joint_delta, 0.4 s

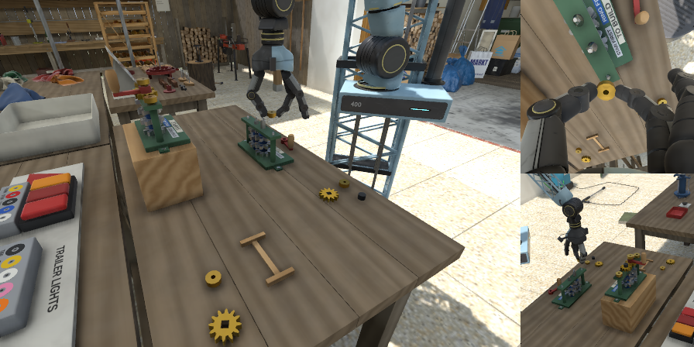R joints 55 11 20 127 -5 43 -141, 444 -283 186, 0 0 -100, -34 94 0, 22, tips 0 -26 175, 30 94 176, 0 20 178, -30 95 176. Torso joints 450. Base. Camera 1179 -36 436, -79 -31 -52, -36 93 -2

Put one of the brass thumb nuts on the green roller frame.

R500506499507496488496485t500513496i500500500m500481493r500500500 B500500500
